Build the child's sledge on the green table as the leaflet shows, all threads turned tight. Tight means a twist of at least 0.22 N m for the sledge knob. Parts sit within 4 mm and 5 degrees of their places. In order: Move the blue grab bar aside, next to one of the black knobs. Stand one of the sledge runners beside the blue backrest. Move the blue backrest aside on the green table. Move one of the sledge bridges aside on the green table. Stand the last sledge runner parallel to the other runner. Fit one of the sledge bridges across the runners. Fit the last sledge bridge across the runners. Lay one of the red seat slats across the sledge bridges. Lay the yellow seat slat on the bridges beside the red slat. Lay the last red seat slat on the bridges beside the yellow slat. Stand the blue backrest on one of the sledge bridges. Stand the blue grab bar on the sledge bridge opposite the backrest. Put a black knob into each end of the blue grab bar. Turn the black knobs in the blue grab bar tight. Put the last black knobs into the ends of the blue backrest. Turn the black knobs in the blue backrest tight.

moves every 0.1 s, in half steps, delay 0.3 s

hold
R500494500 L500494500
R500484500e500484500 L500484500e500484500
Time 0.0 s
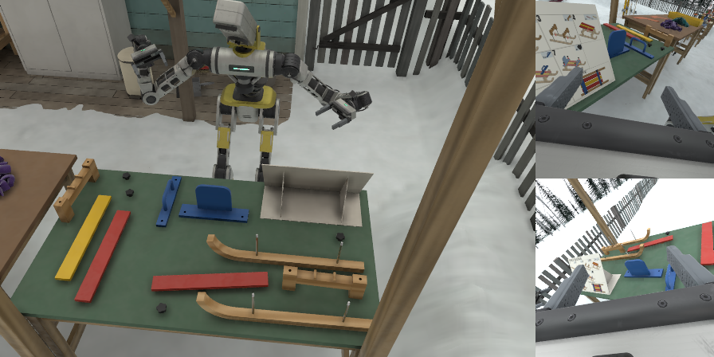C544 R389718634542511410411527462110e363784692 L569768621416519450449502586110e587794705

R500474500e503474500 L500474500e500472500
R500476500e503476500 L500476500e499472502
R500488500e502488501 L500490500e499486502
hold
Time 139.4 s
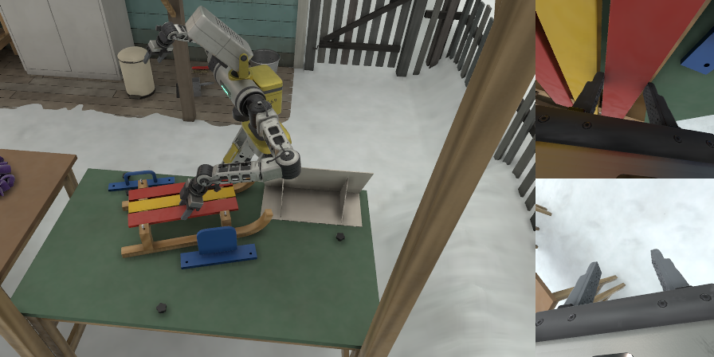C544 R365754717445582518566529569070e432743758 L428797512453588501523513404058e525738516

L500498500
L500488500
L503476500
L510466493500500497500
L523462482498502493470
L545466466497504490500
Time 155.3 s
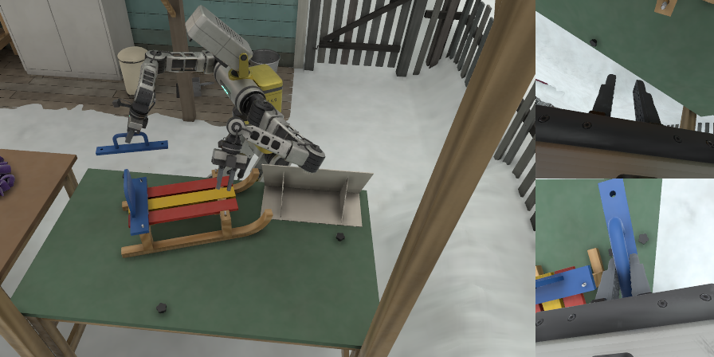C544 R367765578456589492483500599015e387720654 L469754500481582446595529510026e545740527

R501422498
R500444500
R500470500
hold
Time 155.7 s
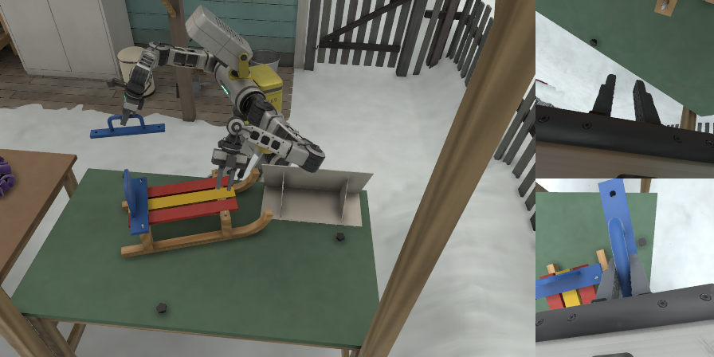C544 R367743578456589492483500598015e391710653 L469754500481582446595529510026e545740527

hold
hold
B500500504
B500500514
B500500529
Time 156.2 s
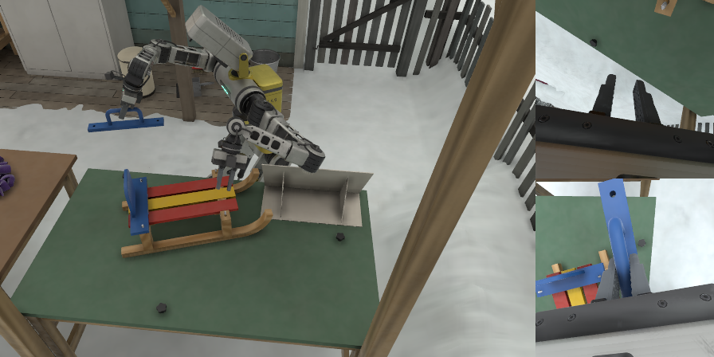C544 R367736578455589492483500598015e393706652 L469754500481582446595529510026e545740527

R501498498 L503500500 B500500544
R502498497 B500500556
L503500500 B501500566
L503500500 B501500571
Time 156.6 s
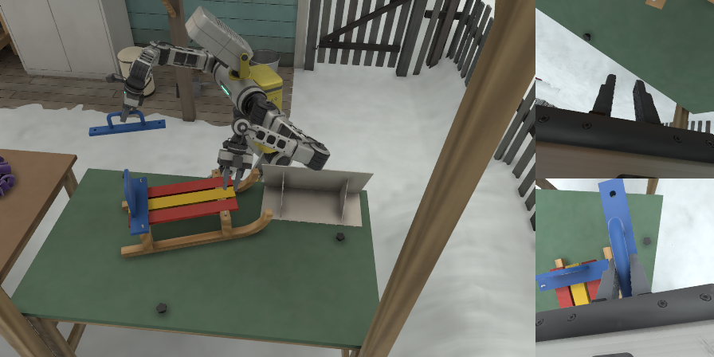C544 R371736571456589490477500597015e393706648 L477754499484582445595529515026e549740529

B501500573
B500500572
B500500567
B500500558
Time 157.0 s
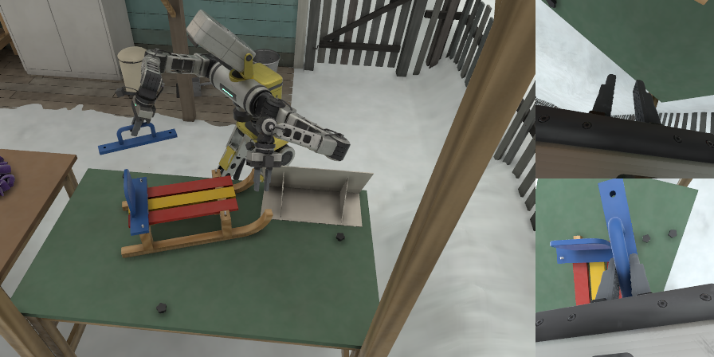C544 R387736549459589481459500591015e394706630 L506754500495582443590529533026e569740543

B500500546
L497500500 B500500532
R499500502 B500500516
R496500502 L496500499
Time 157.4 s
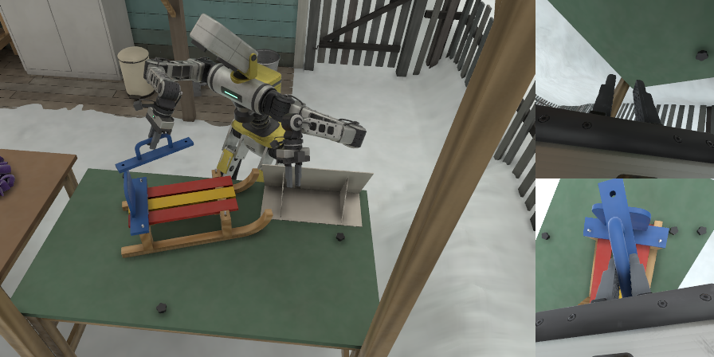C544 R406736532463589474442500582015e398706612 L532754506506582443582529550026e587740561

hold
hold
hold
hold
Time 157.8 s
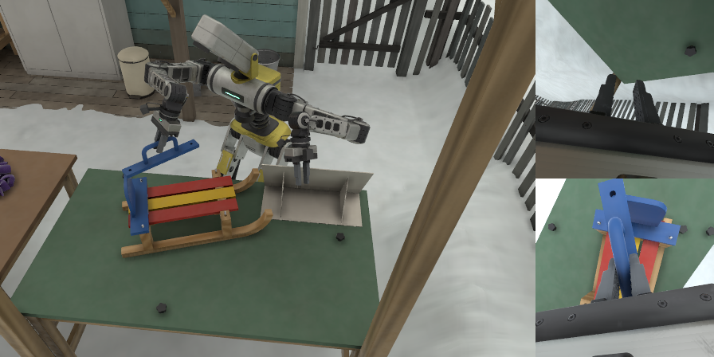C544 R410736529464589472439500579015e400706607 L537754508508582443580529553026e592740567

hold
R513508502500492500500e499510502 Le498510493
R528520503500482500500
R543532502500472500500
R554536505500466500500
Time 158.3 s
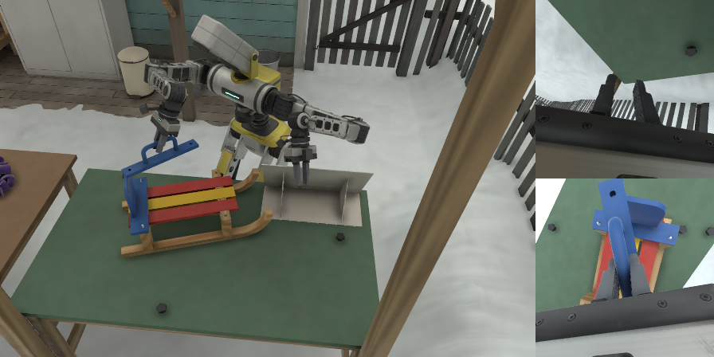C544 R410736529464589472439500579015e399706607 L537754508508582443580529553026e591740567

R561542505500462500500
R562544506500460500500
R562544506501460498500
R561544508501462498500
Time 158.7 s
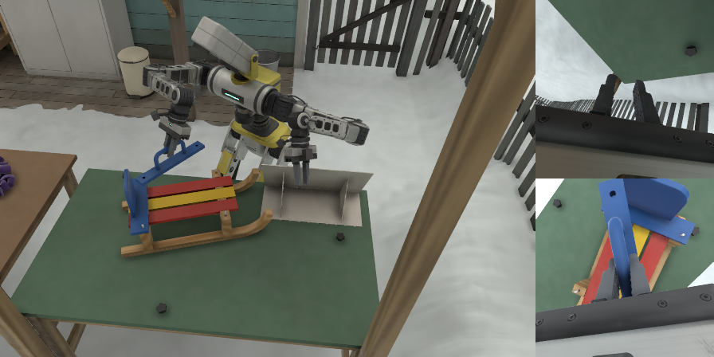C544 R420743530471589465423500564015e397710607 L537754508508582443580529553026e591741566

R561544508500462500500
R561544508500462500500
R562542506500462500500
R562542506500460500500
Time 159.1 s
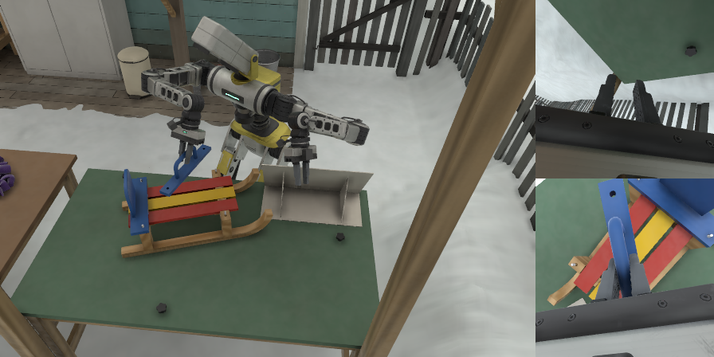C544 R433753531482589458408500540015e395715607 L537754508508582443580529553026e591741566

R561544508500460500500
R560544510500462500500
R561544508500462500500
R561542508500462500500
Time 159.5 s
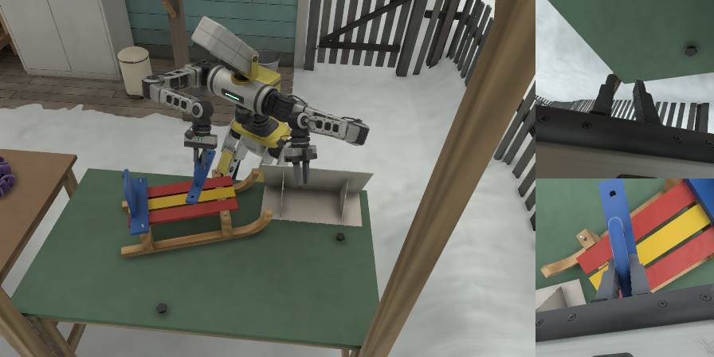C544 R446762532495589455401500511015e395720605 L537754508508582443580529553026e591741566

R550534507500470500500
R535524506501478498500
R519512504501488498500
R506504502500496500500
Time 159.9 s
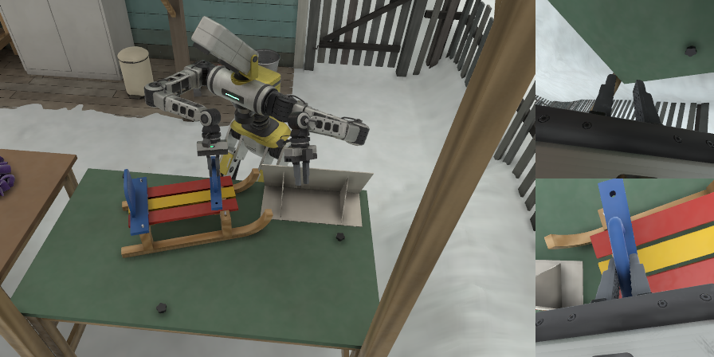C544 R459771534507589455401500484015e397726602 L537754508508582443580529553026e591741566

hold
hold
hold
hold
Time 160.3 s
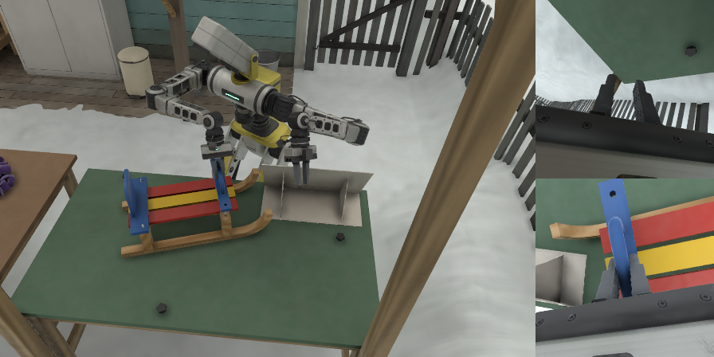C544 R463774535511589456403500476015e398729601 L537754508508582443580529553026e591741566

R497510500
R496522502499500502500
R498526503
R500522500
R500518500
R500514500
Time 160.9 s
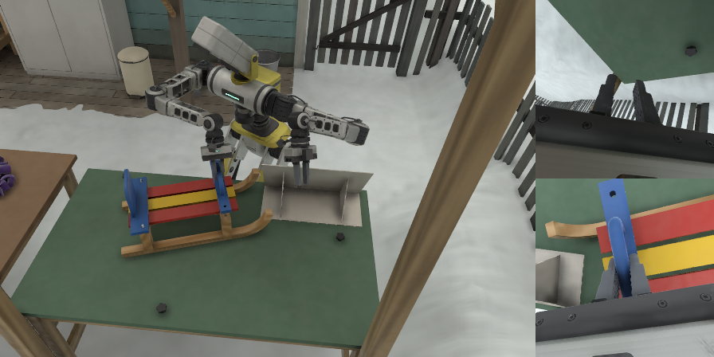C544 R462777535510589455403499476015e398729601 L537754508508582443580529553026e591741566

R500510500
R500508500
hold
hold
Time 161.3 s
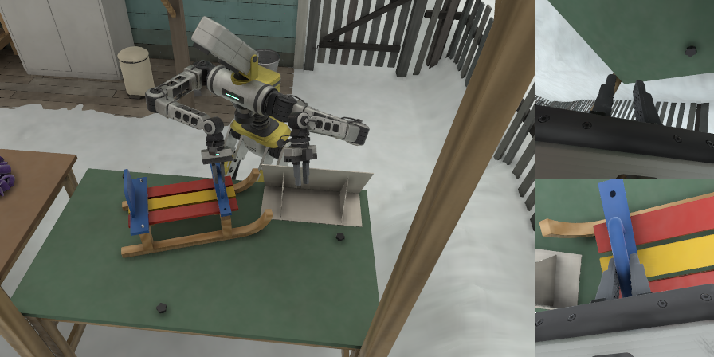C544 R462780535510589455403499476015e398732601 L537754508508582443580529553026e591741566

hold
R500506500
R500512500
R500516500
R500516500
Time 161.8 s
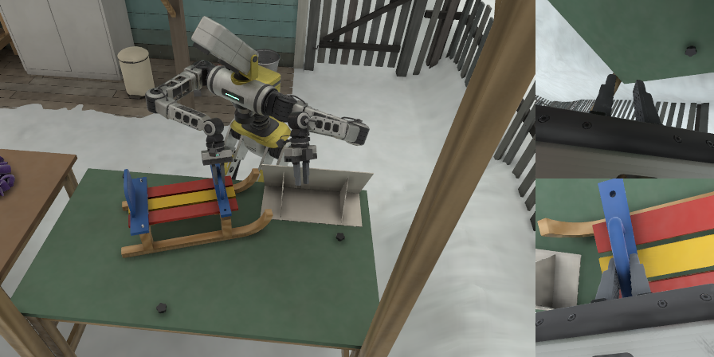C544 R462781535510589455403499476015e398732601 L537754508508582443580529553026e591741566

R500512500
R500508500500502500515
hold
R500500500502500501500
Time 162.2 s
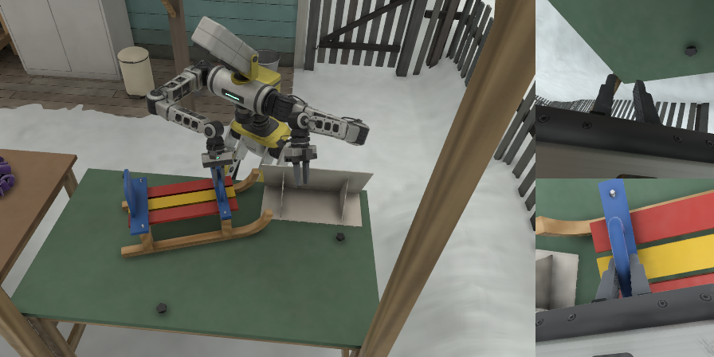C544 R462785535510589455403499476015e398734601 L537754508508582443580529553026e591741566

hold
R500500500500500500500
hold
hold
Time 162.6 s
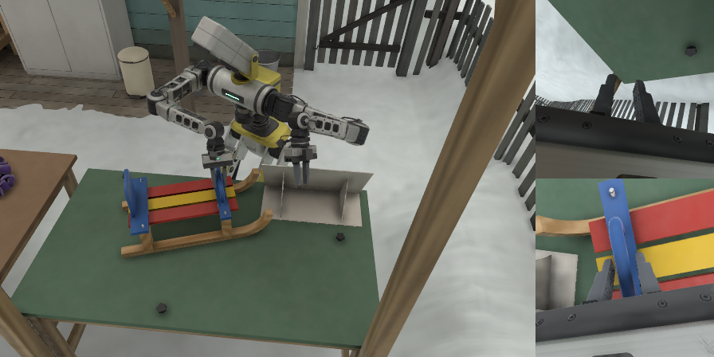C544 R462785535510589456403499477030e398734601 L537754508508582443580529553026e591741566

R500486500
R499470502
R496450502
R488440503502500501524
R463446510506502499500
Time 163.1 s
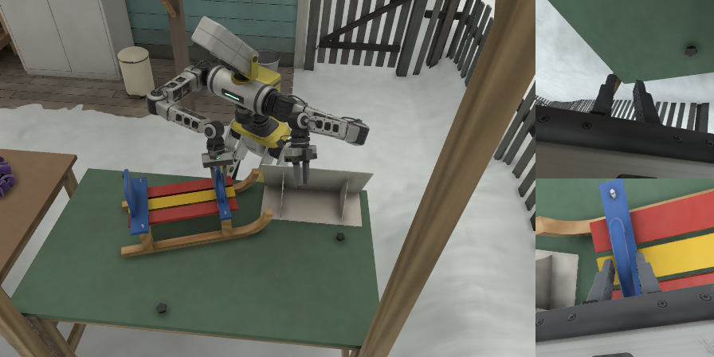C544 R462783535510589456403499477030e398734601 L537754508508582443580529553026e591741566

R433466517510504500500
R408488524513506500500
R398502527514506501500
R394514529514506501500
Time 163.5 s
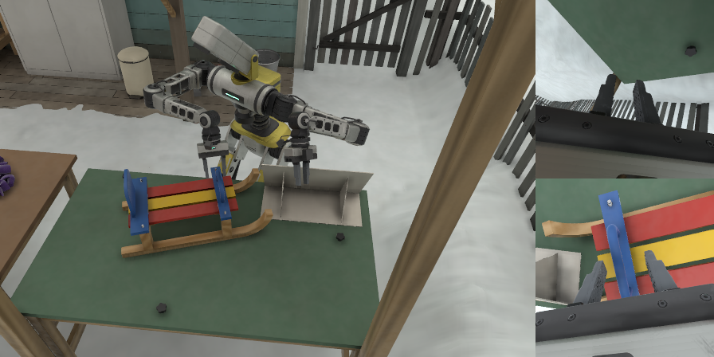C544 R457773536509590458402500478054e396728602 L538754508508582443580529553026e591741566

R394522529514506501500
R394526529516506502500
R394526529516506502500
R395526527514506501500
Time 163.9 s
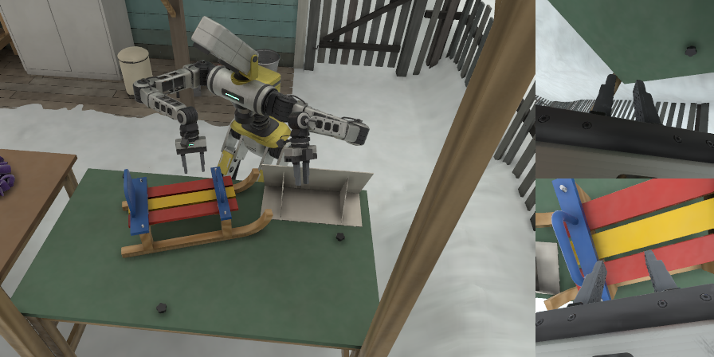C544 R435773542508594466402502482054e384729612 L537754508508582443580529553026e591741566

R393526528513506502500
R393526528515506503500
R394526529515506503500
R395524527513508502500
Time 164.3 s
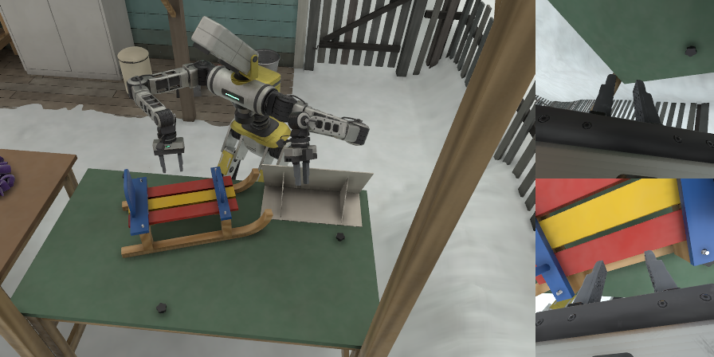C544 R413779548506597476401503487054e374732622 L537754508508582443580529553026e591741566

R395524527513508502500
R395524527515506503500
R395528527515506503500
R404536526513506502500
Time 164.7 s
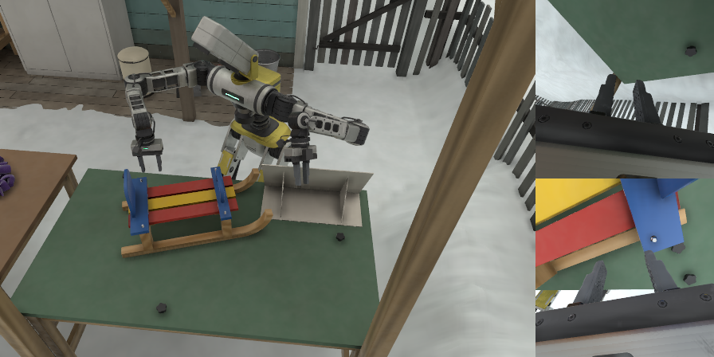C544 R390784555503599486400502492054e369734631 L537754508508582443580529553026e591741566

R416548523510506503500
R438568516508504503500
R460586510506502502500
R476582505
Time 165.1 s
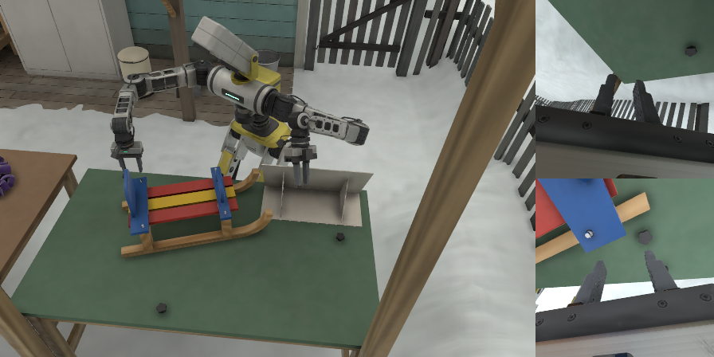C544 R371790560502600495400502496054e367737634 L537754508508582443580529553026e591741566

R485560504
R492532501
hold
hold
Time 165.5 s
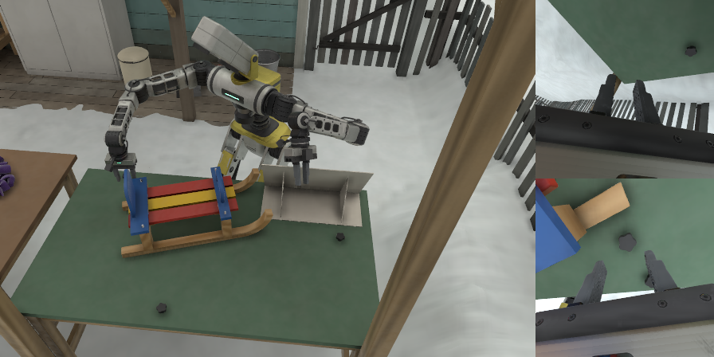C544 R361807563501600500400501498054e367743634 L537754508508582443580529553026e591741566

R503498500502500501500
hold
R500500500
hold
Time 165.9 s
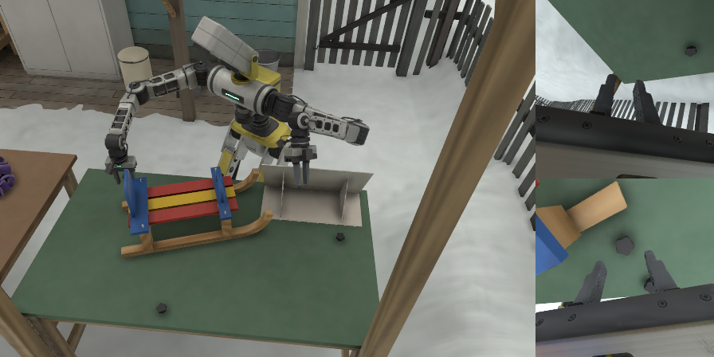C544 R360810563500600500400500498054e368745634 L537754508508582443580529553026e591741566

hold
L500484500500500500528
L500462500
L500438500
L500426500
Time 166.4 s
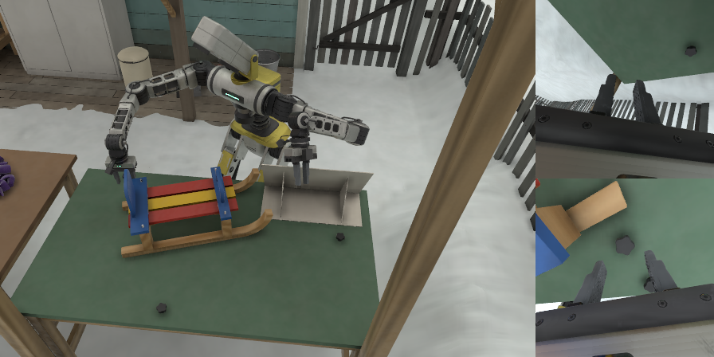C544 R360810563500600500400500498054e368745634 L537754508508582443580529553026e591741566

L500440500
Re499500502 L500462500e489482484
Re498492499 L503474500e497482498
Re499492502 L503478500e500478500
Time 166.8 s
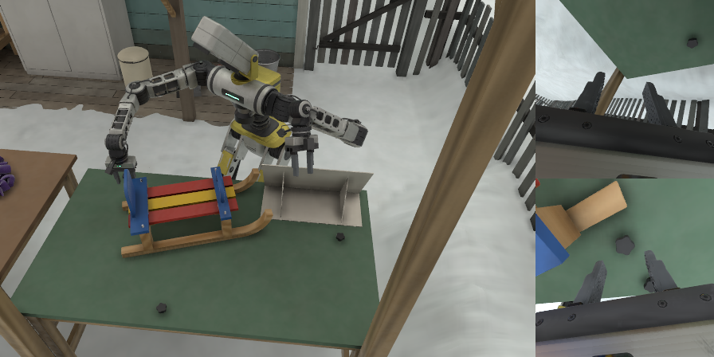C544 R360810563500600500400500498054e368745634 L537740508508582443580529553054e588739560

Re498496499 L500478500e500478500
L498476499e497478500
Re500498497 L498476499e499476502
Re498500499 L500474500e498474503
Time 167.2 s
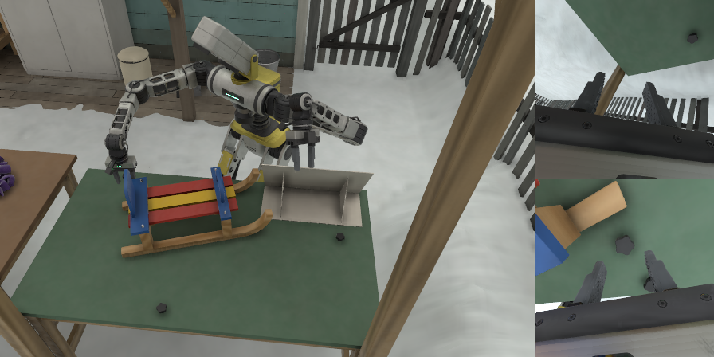C544 R360810563500600500400500498054e368744634 L538735508508582444580528553054e587735558

L500470500e498474503
L500468500e498472503
L497478500e498476503
Le499490502
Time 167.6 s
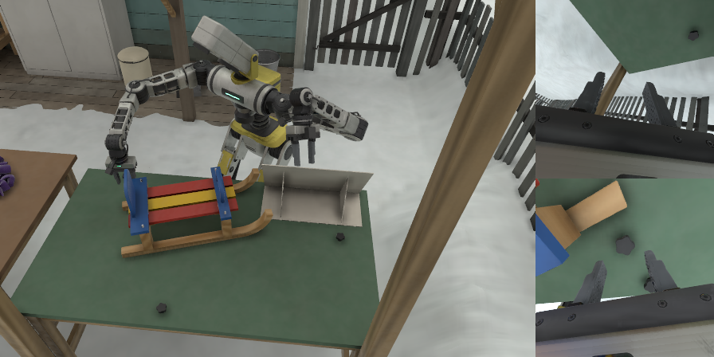C544 R360810563500600501400500498054e368744633 L538730508508582444580529553054e586730558

hold
hold
L500502500
L497508498502500501500
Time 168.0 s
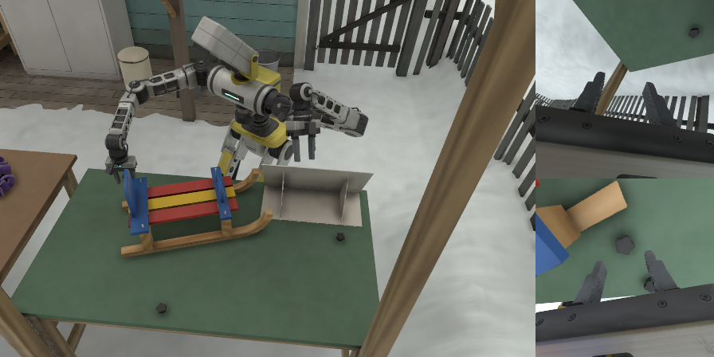C544 R360810563500600500400500498054e368744634 L537726508508582443580529553054e586725559

L493520492508500503500e500496503
L486540485515500503500e502488507
L481562481522500507500e499486504
L480584480530498510500e499486504
L481602481537492515500e499484504
